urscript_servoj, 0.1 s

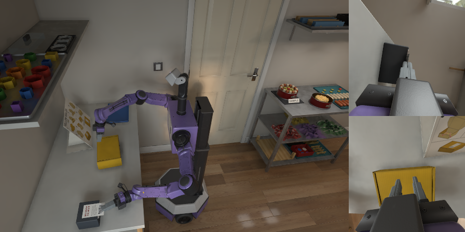R joints 112 -6 69 44 -37 -95 61, 636 47 946, 23 5 -97, 25 -97 1, 32. L joints 69 92 81 113 -52 65 17, 554 532 856, 90 43 0, 0 0 100, 0. Torso joints 613. Base. Camera 286 1229 2019, -12 -79 -60, -99 12 4
servoj([1.9580, -0.1094, 1.2103, 0.7600, -0.6518, -1.6630, 1.0596]) # right
rq_move(169) # right
servoj([1.2093, 1.6012, 1.4054, 1.9732, -0.9021, 1.1312, 0.3002]) # left
rq_move(254) # left
set_torso([0.613])
set_base([0.000, 0.000, 0.0000])

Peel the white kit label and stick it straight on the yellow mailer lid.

servoj([1.9596, -0.1072, 1.2102, 0.7645, -0.6521, -1.6619, 1.0611]) # right
servoj([1.2157, 1.6260, 1.4111, 2.0038, -0.8914, 1.1295, 0.2834]) # left
rq_move(255) # left
set_base([0.000, 0.000, 0.0002])
